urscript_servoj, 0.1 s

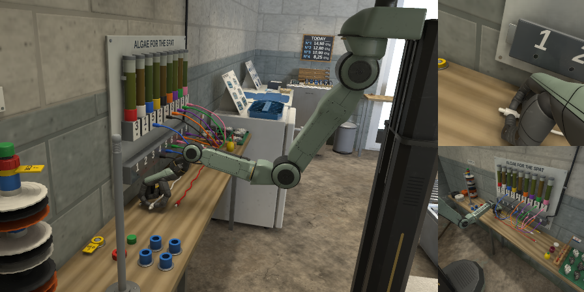R joints -2 20 82 11 -63 11, 728 101 761, 3 31 -95, 100 -8 1, 2, tips 23 40 128, 25 67 130, 8 53 77, -13 50 69. Torso joints 593. Camera 252 1183 1400, 20 -93 -31, -97 -23 5
servoj([-0.0417, 0.3519, 1.4288, 0.1976, -1.0920, 0.1962])
rq_move(251)
set_thumb([0.023, 0.040, 0.128])
set_index([0.025, 0.067, 0.130])
set_middle([0.008, 0.053, 0.077])
set_ring([-0.013, 0.050, 0.069])
set_torso([0.593])

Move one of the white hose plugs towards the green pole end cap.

servoj([-0.1169, 0.3334, 1.4821, 0.0960, -1.0761, 0.3099])
rq_move(255)
set_thumb([0.023, 0.044, 0.127])
set_index([0.025, 0.063, 0.128])
set_middle([0.008, 0.054, 0.077])
set_ring([-0.013, 0.052, 0.067])
